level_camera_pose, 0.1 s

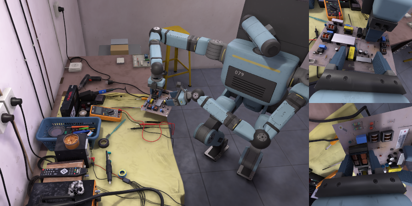R 31 961 1274, 0 100 -1, 93 0 -36, 43. L 115 954 1208, -86 41 31, 34 0 94, 72. Camera 1065, 1 63 77, 100 -2 0
R508740568500600499593500464043 L529738552414541531534500594072

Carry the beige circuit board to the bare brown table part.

R512741582500600500592500460033 L533739565416541537540500592062
